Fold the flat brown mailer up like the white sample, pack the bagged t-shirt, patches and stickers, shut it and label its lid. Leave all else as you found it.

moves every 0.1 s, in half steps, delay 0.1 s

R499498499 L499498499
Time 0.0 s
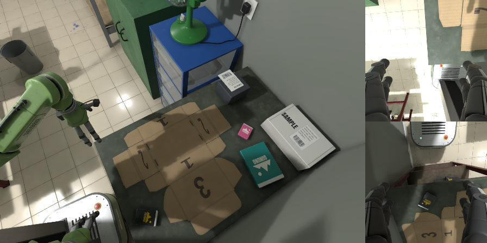C565 R442657224500600500458500591126t518426647i518574647m482574647r482426647e392622172 L413667321500600500542500409126t518574647i518426647m482426647r482574647e360625270

R499494499 L499492499
R499480499e500482500 L499478499e500482500
R499464499e500466500 L499464499e500466500
R499454499e500456500 L499454499e500456500
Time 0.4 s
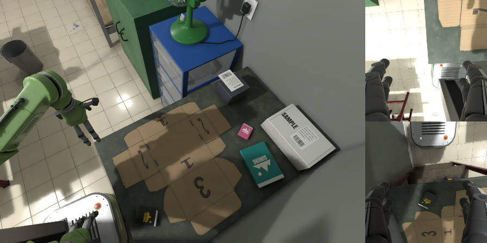C565 R442653224500600500458500591126t518426647i518574647m482574647r482426647e393620172 L413664321500600500542500409126t518574647i518426647m482426647r482574647e360624270

R497454497e500456500 L499454499e500456500
R499462499e500462500 L499462499e500462500
R499478499e500478500 L499478499e500476500
hold
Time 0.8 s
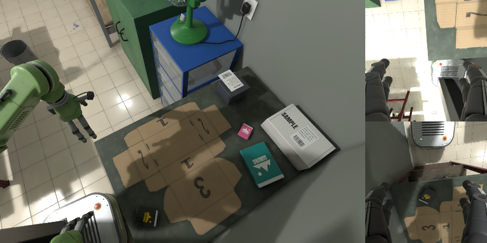C565 R442645224500600500458500591126t518426647i518574647m482574647r482426647e392611172 L413655321500600500542500409126t518574647i518426647m482426647r482574647e360615270

hold
hold
hold
hold
B500502500
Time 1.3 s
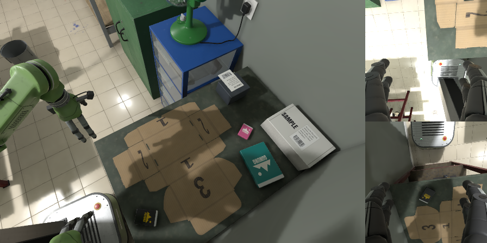C565 R442645224500600500458500591126t518426647i518574647m482574647r482426647e392610172 L413655321500600500542500409126t518574647i518426647m482426647r482574647e360614270

B501506499
B502513498
B503520497
R497500506 B504526496
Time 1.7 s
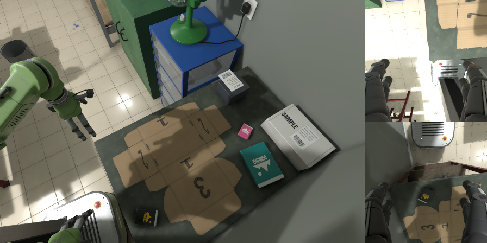C565 R442645226500600501459499591126t518426647i518574647m482574647r482426647e392610175 L413654323500600500541500409126t518574647i518426647m482426647r482574647e359614272

B505532495
B506538494
B507543493
B507547492
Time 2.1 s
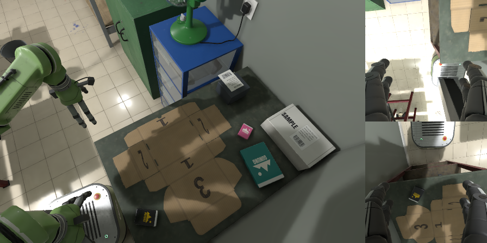C565 R438645240500600500460500592126t518426647i518574647m482574647r482426647e388610187 L411655337500600500540500408126t518574647i518426647m482426647r482574647e357614285

B508551491
B508555491
B509559490
B510562490
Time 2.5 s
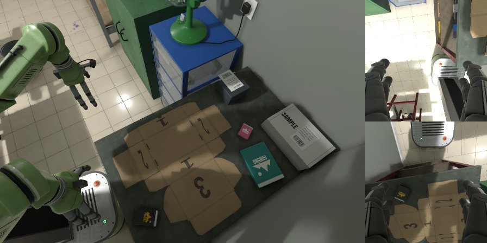C565 R433645259500600500463500593126t518426647i518574647m482574647r482426647e381610207 L408655358500600500537500407126t518574647i518426647m482426647r482574647e353614306

B510563490
B510564490
B510565489
B510565489
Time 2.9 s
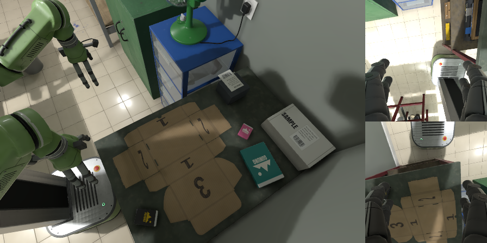C565 R427645284500600500466500594126t518426647i518574647m482574647r482426647e374610233 L406655383500600500534500406126t518574647i518426647m482426647r482574647e349614333

B510565489
B510563490
B510561490
B509559490
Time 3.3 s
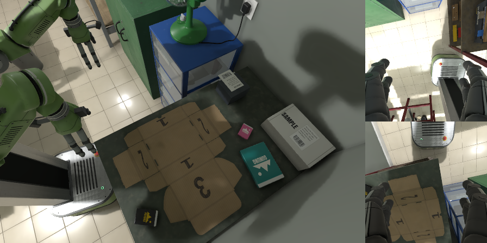C565 R422645309500600500469500595126t518426647i518574647m482574647r482426647e367610259 L404655408500600500531500405126t518574647i518426647m482426647r482574647e345613360

B508556491
B508552492
B508547492
B507542493
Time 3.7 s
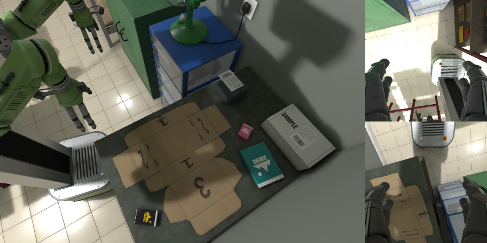C565 R418645330500600500471500596126t518426647i518574647m482574647r482426647e362610283 L403655430500600500529500404126t518574647i518426647m482426647r482574647e343613384

B505537494
B505532495
B504526495
B503519497
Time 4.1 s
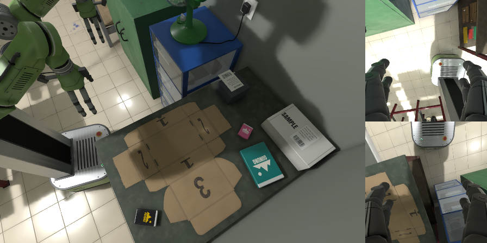C565 R416645344500600500473500596126t518426647i518574647m482574647r482426647e359610299 L403655444500600500527500404126t518574647i518426647m482426647r482574647e342613400

B502513498
B501507499
B501503497
B502504492
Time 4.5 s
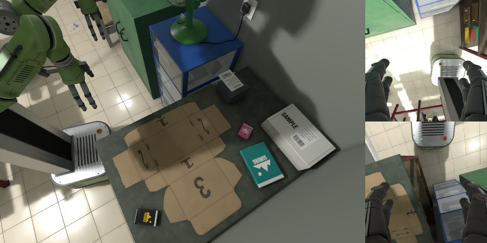C565 R416645348500600500473500596126t518426647i518574647m482574647r482426647e358610304 L403655448500600500527500404126t518574647i518426647m482426647r482574647e342613406

B505508484
B509513476
B512517469
B515522461
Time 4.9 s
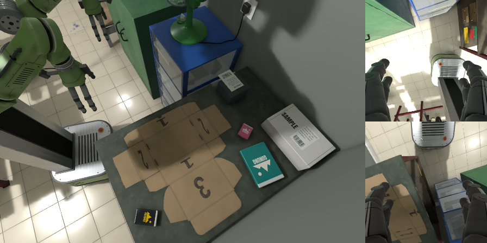C565 R417645346500600500479500598126t518426647i518574647m482574647r482426647e358610306 L410654447500600500521500402126t518574647i518426647m482426647r482574647e346614409

B518525454
B521528447
B522531442
B524534436
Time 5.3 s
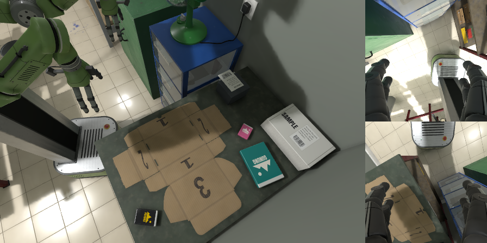C565 R422645346500600500493500600126t518426647i518574647m482574647r482426647e358610313 L430655446500600500507500400126t518574647i518426647m482426647r482574647e359614416

B527536431
B529538427
B530540424
B532542420
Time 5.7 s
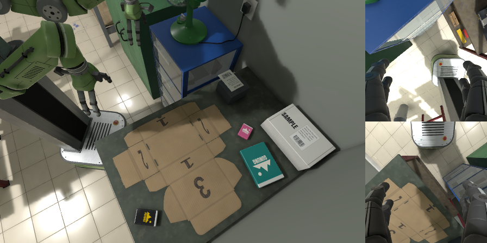C565 R429645342500600500514500599126t518426647i518574647m482574647r482426647e359610324 L457655439500600500486500401126t518574647i518426647m482426647r482574647e381613424

B533543418
B533543417
B533543416
B533543416
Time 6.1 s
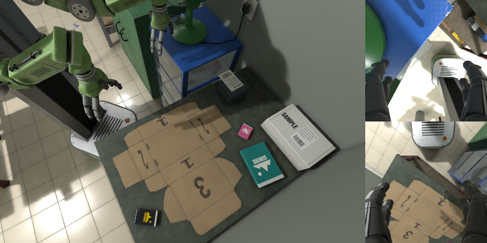C565 R435645336500600500538500592126t518426647i518574647m482574647r482426647e363610336 L487655423500600500462500408126t518574647i518426647m482426647r482574647e409613427

B533543417
L497498497 B532542419
B531540422
B529539426
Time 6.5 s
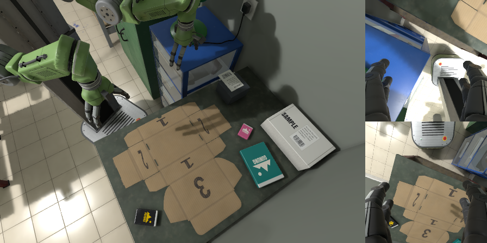C565 R440645329500600500560500580126t518426647i518574647m482574647r482426647e370610346 L511655400500600500440500420126t518574647i518426647m482426647r482574647e438613423

B527537430
B526535434
B524532439
B521529446
